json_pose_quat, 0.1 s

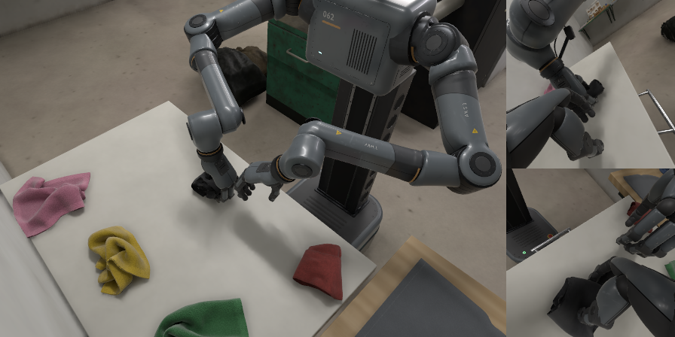R 547 -80 163, 6 -46 -89, -13 88 -46, 40, tips 17 17 124, 26 74 125, 6 73 125, -15 74 121. L 512 59 215, 0 -1 -100, -32 95 -1, 43, tips 17 -17 124, 26 -76 125, 6 -77 125, -15 -77 121. Base. Camera 941 459 953, -48 -47 -74, -71 71 0
{"right": {"position": [0.547, -0.080, 0.163], "rotation": [0.015, -0.069, 0.969, -0.238], "gripper": 0.040, "thumb": [0.017, 0.017, 0.124], "index": [0.026, 0.074, 0.125], "middle": [0.006, 0.073, 0.125], "ring": [-0.015, 0.074, 0.121]}, "left": {"position": [0.512, 0.059, 0.215], "rotation": [0.000, -0.163, 0.987, -0.004], "gripper": 0.043, "thumb": [0.017, -0.017, 0.124], "index": [0.026, -0.076, 0.125], "middle": [0.006, -0.077, 0.125], "ring": [-0.015, -0.077, 0.121]}, "base": [0.000, 0.000, 0.000]}

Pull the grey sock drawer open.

{"right": {"position": [0.546, -0.077, 0.163], "rotation": [0.012, -0.070, 0.975, -0.210], "gripper": 0.050, "thumb": [0.017, 0.014, 0.124], "index": [0.027, 0.079, 0.125], "middle": [0.006, 0.079, 0.125], "ring": [-0.016, 0.080, 0.121]}, "left": {"index": [0.026, -0.077, 0.125]}}
